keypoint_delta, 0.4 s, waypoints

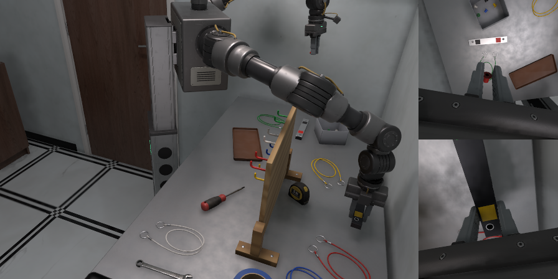R 488 744 785, 0 100 0, 89 0 -45, 29. L 476 423 1470, 10 99 -10, -67 -1 -74, 15. Base. Camera 814, 1 52 86, 100 -2 0

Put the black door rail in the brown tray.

R519442599525499485476500518 L488525402577473459558472438 B500500500
